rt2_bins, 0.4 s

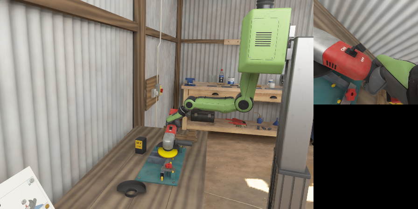R 489 -240 927, 1 -21 -98, 100 9 -1, 0, tips 9 35 122, 20 53 121, 5 47 121, -12 61 121. Base. Camera 70 1144 1405, 35 -91 -21, -93 -36 2

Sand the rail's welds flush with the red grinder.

0 127 124 128 129 128 126 255 128 128 128 128 128 128 128 128 128 128 128 128 128 128 128
